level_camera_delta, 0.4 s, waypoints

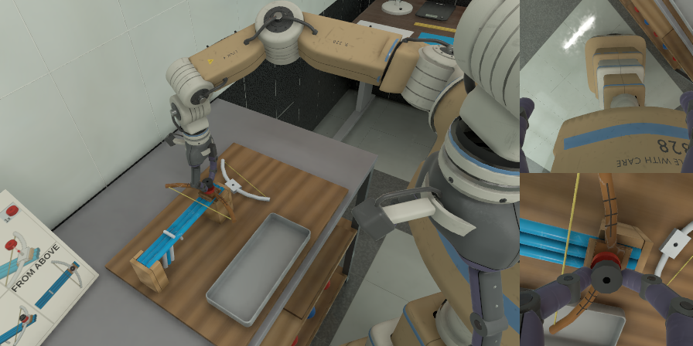R -169 692 661, 0 100 0, 37 0 93, 21, tips 0 -19 145, 0 19 145. L 139 331 175, 0 100 0, -27 0 96, 126, tips 0 75 146, 0 -74 147. Base. Camera 848, -4 71 70, 100 5 0

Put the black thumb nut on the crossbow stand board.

R500501500500423500485t500520491i500471486 L501501499500500500500 B500500501
